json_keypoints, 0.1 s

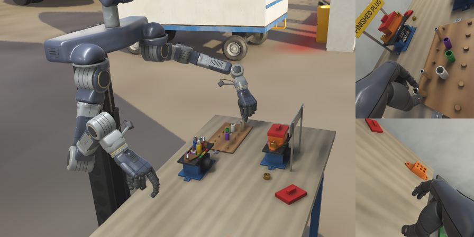R 383 -392 1007, 0 0 -100, 100 1 0, 69, tips 15 5 125, 24 88 126, 6 89 126, -10 40 66, -21 39 60. L 422 438 908, 0 0 -100, -72 70 0, 5, tips 15 -32 125, 16 -60 126, 6 -44 74, -10 -40 66, -22 -39 60. Base. Camera 992 -1176 1668, -47 79 -40, 87 48 -7
{"right": {"points": [383.2, -391.6, 1126.8, 338.6, -392.3, 1006.9, 427.2, -391.1, 1006.7], "thumb": [15.0, 4.8, 124.5], "index": [24.0, 88.4, 125.7], "middle": [6.5, 88.6, 125.6], "ring": [-10.1, 40.2, 65.8], "little": [-21.1, 38.9, 59.8]}, "left": {"points": [421.9, 438.0, 1028.1, 413.4, 446.7, 908.0, 431.4, 429.3, 908.1], "thumb": [14.9, -31.7, 124.7], "index": [15.7, -59.6, 126.2], "middle": [6.5, -43.8, 73.8], "ring": [-10.2, -40.3, 65.8], "little": [-21.7, -38.8, 59.5]}, "base": [0.0, 0.0, 0.000]}

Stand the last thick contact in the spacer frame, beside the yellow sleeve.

{"right": {"points": [383.3, -391.3, 1126.9, 338.3, -392.0, 1007.0, 427.7, -390.8, 1006.8], "thumb": [14.9, 4.7, 124.6], "index": [24.0, 88.6, 125.7], "middle": [6.4, 88.8, 125.7], "ring": [-10.2, 40.2, 65.8], "little": [-21.5, 38.9, 60.0]}, "left": {"points": [421.8, 438.0, 1027.8, 415.1, 445.0, 907.8, 429.4, 431.1, 907.8], "thumb": [15.9, -39.7, 121.7], "index": [17.7, -50.6, 122.2], "middle": [6.5, -43.8, 71.8], "ring": [-10.2, -40.3, 63.8], "little": [-20.7, -39.8, 57.5]}, "base": [-0.1, 0.1, 0.000]}
